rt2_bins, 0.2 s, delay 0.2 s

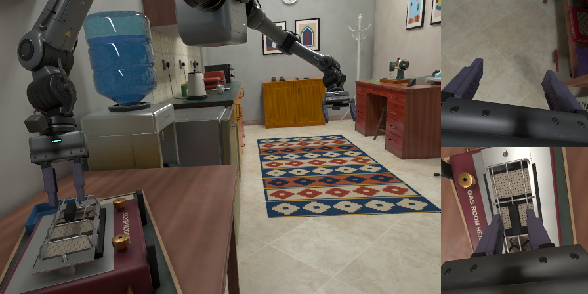R -71 -744 155, 22 -28 -94, -80 -61 0, 38. L 443 139 139, 14 -73 -67, -99 -17 -3, 94. Base. Camera 403 -1167 378, -33 91 -25, 94 32 -8

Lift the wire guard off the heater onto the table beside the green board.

0 128 128 124 128 128 128 152 128 128 128 128 128 128 0 128 128 128
